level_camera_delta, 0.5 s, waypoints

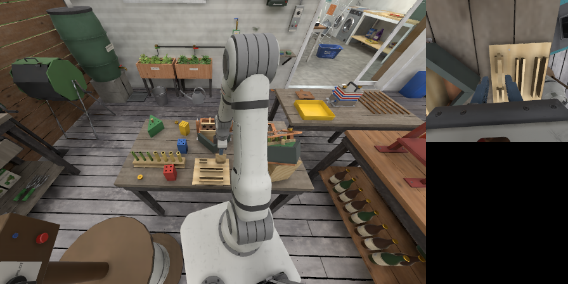R 46 663 498, 0 100 0, 2 0 -100, 31. Base. Head -17 50. Camera 789, 0 76 65, 100 0 0

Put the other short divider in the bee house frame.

R502504493500504500500 B500500500
